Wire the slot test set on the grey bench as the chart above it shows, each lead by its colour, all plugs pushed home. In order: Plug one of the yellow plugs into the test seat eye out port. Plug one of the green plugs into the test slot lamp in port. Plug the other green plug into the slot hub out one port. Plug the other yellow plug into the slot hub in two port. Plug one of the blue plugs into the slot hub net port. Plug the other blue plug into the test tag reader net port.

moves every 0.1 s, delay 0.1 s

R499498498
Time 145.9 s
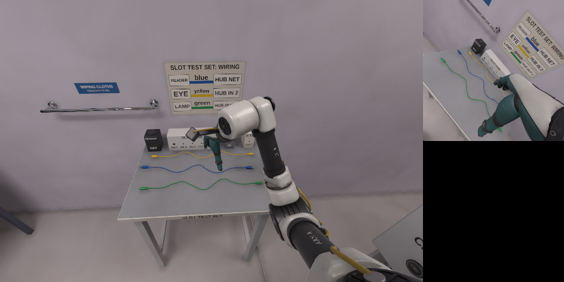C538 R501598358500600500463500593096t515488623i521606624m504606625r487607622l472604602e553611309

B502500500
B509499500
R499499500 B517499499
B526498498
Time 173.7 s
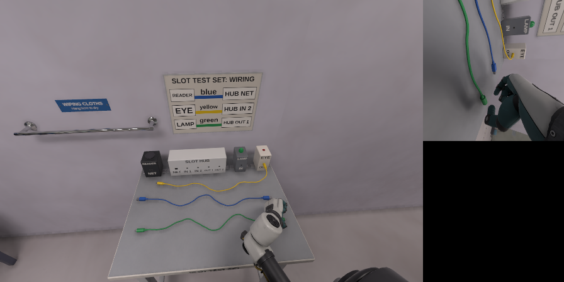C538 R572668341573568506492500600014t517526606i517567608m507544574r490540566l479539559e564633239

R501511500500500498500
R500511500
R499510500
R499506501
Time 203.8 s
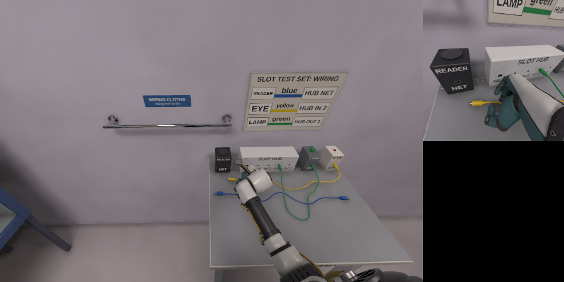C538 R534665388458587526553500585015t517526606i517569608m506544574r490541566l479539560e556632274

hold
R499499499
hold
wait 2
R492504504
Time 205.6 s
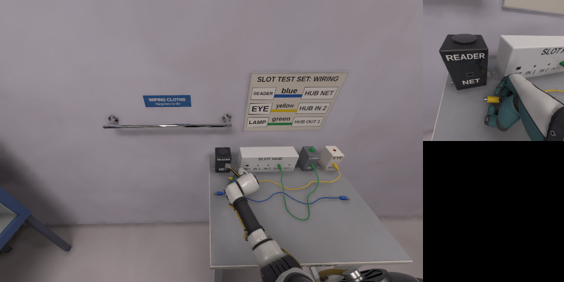C538 R526676393458587526552500585015t518526606i517568607m506544574r490541566l479539560e545632279

Rl500500499
hold
Rt500505500i501495500
hold
hold
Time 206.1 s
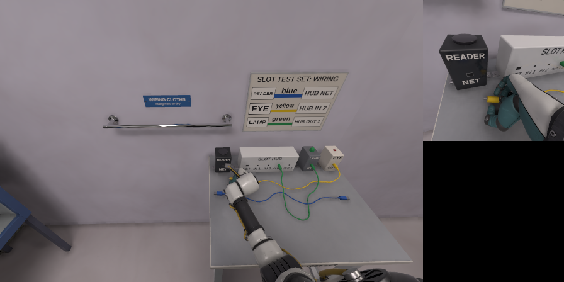C538 R526676393458587526552500585012t518527606i518566608m506543574r490540566l478539559e545632279

Ri500495500
hold
Rt499502500i500495500
Rt500503500i501495500l500500501
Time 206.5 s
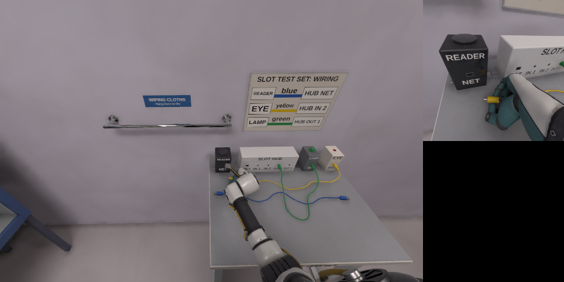C538 R526676393458587526552500585007t518531606i518561608m506543574r490540566l478539559e545632279

Rt500503500i500501500r500501500
R499502498t500501500i500499500
Rt500507497i501492496m500500499r500501499l501500499
Rt501514492i503484491m500500497r500500497l501500497
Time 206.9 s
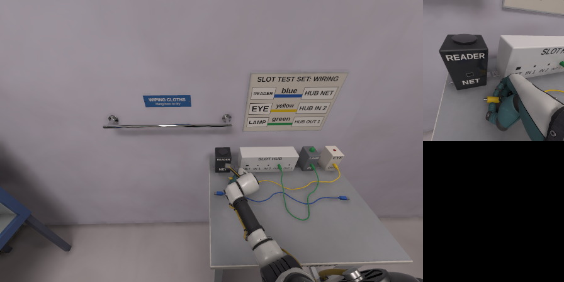C538 R526676393458587526552500585004t518533606i518559608m506544574r490541565l479539560e545632279

Rt502520489i504480488m500500497
R499499498m500500497r500500497l501500497
R499494498m500500497r500500497
R499485496m500500497r500500497l501500498
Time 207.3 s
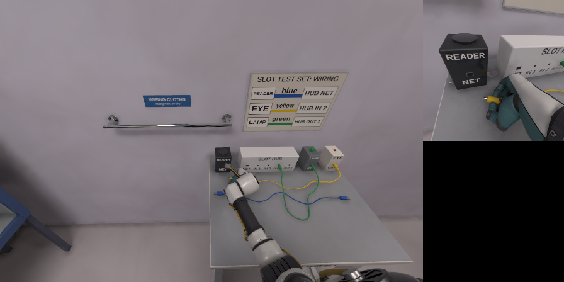C538 R526676393458587526552500585001t518534606i519557607m506543570r490540562l479539556e545632279

R500474491t502516492i503485492m500500497r500500497l500500498
R500474489t501511494i502489494m500500497l500500498
R500484492t501508496i502491496m500500497r500501497l500500498
Rt501511494i502489494m500500497l500501498
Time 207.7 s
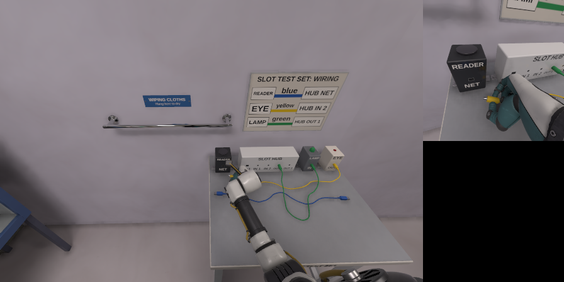C538 R526668390458587526552500585001t518534606i520557608m506544566r490540559l479539554e547632277

Rt501509495i500491495
Rm500501498r499501498l500501499
R499498500l500501499
Rm500501499r500501499
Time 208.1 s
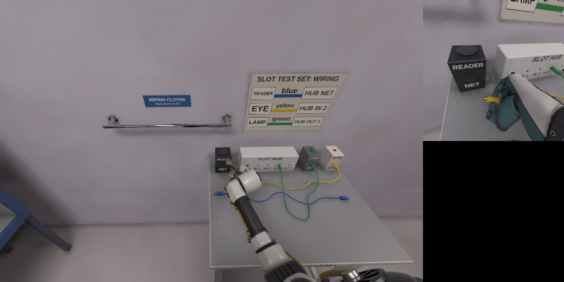C538 R526668389458587526552500585002t518534606i519557608m506544563r490542556l479540552e547633276

hold
R499498500
hold
hold
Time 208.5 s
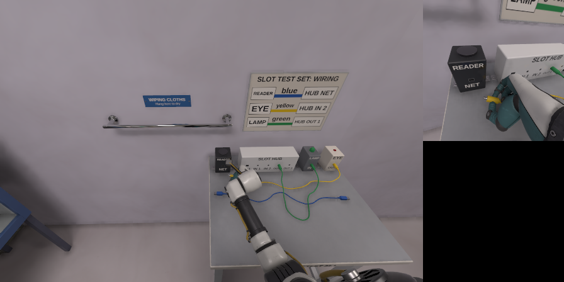C538 R526668390458587526552500585002t518534606i518557608m506545562r490542556l478541551e547632276

hold
R507498498501505500500
R517497498501511500500
R530495497500518500500
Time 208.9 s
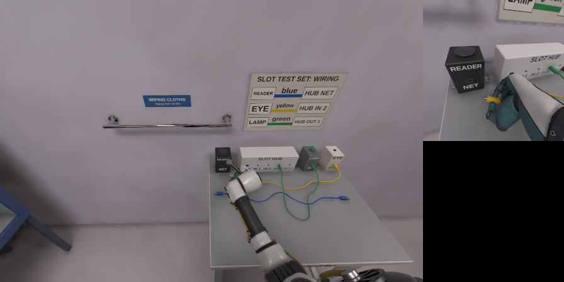C538 R528668390459587528556500583002t518534606i518557608m506545562r490542556l478541551e547633276

R538494497500523500500
R543494496500527500500
R546495496500529500500t500511495i502489494r499501500l500501500
R546494497500529500500t501513493i503487492
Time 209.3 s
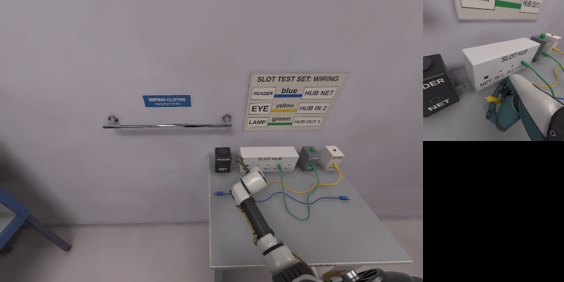C538 R544666389469586540580500560002t519534606i518557608m506545562r490542556l478541551e552632275

R546494497500529499500t501515492i503485491
R546494497500529499500t501517491i503484490
R545494498500529500500t502519489i504482488
R536495501500524500500t502520488
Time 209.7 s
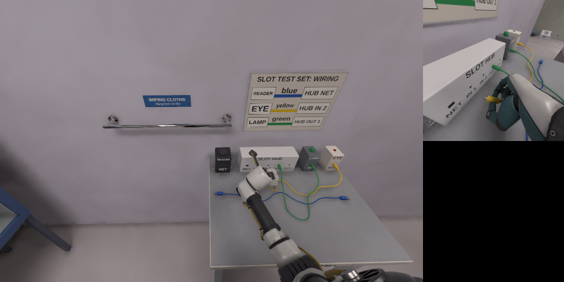C538 R564664389488586549597500523002t518534606i519557607m506545562r490543556l478542551e556630279

R525497505500517499500
R513499510499509499500t501518490i503483489
R504500513t501513493i503487492r500501499l500500499
R500500510t500509496i501491495m500501499
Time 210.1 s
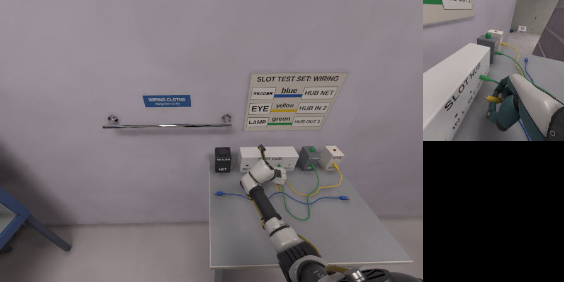C538 R573664392498587550600500503001t518534606i519557607m506545562r490543556l478542551e556627286

R499499505
R499498502501500500500t500509496i502491495
R499498500m500500501
hold
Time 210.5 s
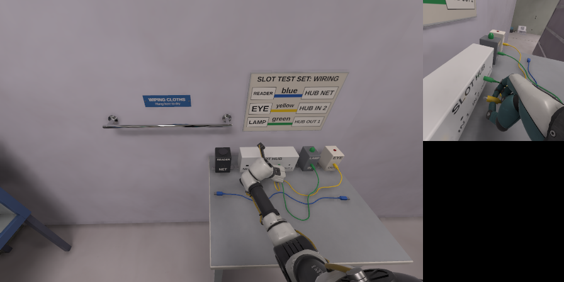C538 R573664394498586550600500503003t518534606i519557608m506546562r490544555l478542550e555626289

hold
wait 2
R500498498
hold
hold
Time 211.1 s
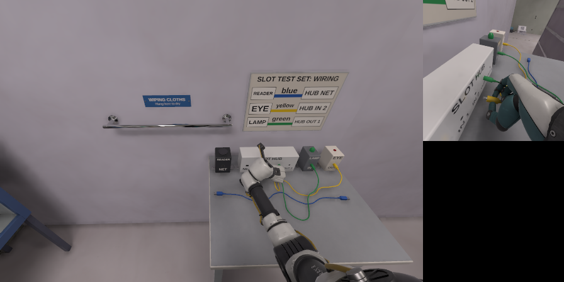C538 R573664394498586550600500503003t518534606i519557608m506546563r490544555l478542550e555626289

hold
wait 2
R499498500498503500500
R499498502496506500500
R498498504494509500500
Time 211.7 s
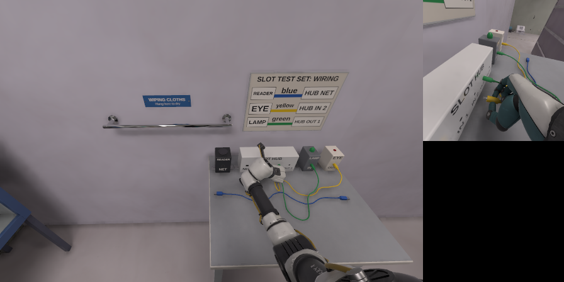C538 R573664394500587549600500500003t518534606i519557608m506546563r490544555l478542550e554626289

R498498505492512500500
R498498505493512500500
R499498504494509500500t501510495i502490495m500499500l501500501
R499498503496505500500t500509495i501491495
